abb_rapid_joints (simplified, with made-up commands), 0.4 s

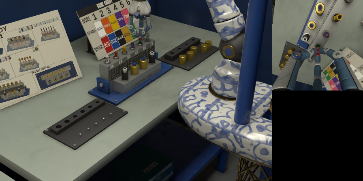R joints -1 25 -11 97 5 58 -13, 524 -67 182, 0 0 -100, 100 1 0, 7, tips 0 -11 146, 11 6 146, -10 5 146. Torso joints 542. Base. Camera -531 1280 938, 54 -67 -52, -78 -62 -1
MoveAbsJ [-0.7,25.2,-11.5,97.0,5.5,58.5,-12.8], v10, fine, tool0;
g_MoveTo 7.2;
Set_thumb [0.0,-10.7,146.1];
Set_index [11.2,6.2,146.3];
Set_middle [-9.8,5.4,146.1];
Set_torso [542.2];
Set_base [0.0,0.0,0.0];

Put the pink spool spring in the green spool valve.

MoveAbsJ [-0.6,25.9,-11.3,97.7,5.7,56.9,-13.0], v30, fine, tool0;
g_MoveTo 0.0;
Set_thumb [0.0,-3.6,142.4];
Set_index [1.0,0.9,140.4];
Set_middle [-1.8,0.6,141.4];
Set_base [0.0,-0.2,0.0];
